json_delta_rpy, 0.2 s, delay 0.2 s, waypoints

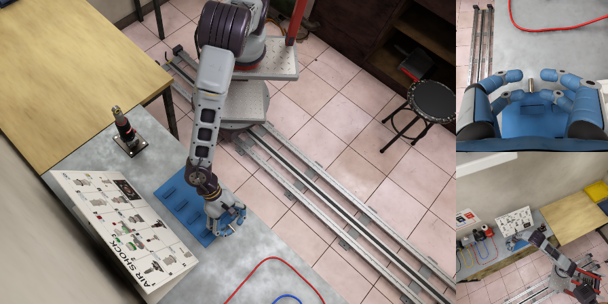R 939 -40 850, 45 43 -78, 69 -73 0, 24, tips 18 -20 131, 18 20 131, -18 20 131, -18 -20 131. Base. Camera 1178 -112 1907, -43 5 -90, 0 100 6

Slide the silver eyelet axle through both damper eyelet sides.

{"arm": {"position": {"x": 5.9, "y": 6.2, "z": -6.1}, "rotation": {"roll": -0.2, "pitch": -0.2, "yaw": -0.1}, "thumb": {"thumb_x": 0.0, "thumb_y": 0.3, "thumb_z": 0.0}, "index": {"index_x": 0.0, "index_y": -0.6, "index_z": 0.0}, "middle": {"middle_x": 0.0, "middle_y": -0.2, "middle_z": -0.1}, "ring": {"ring_x": 0.0, "ring_y": 0.6, "ring_z": -0.1}}, "base": {"forward": 0.1, "left": 0.1, "turn_left": 0.0}}
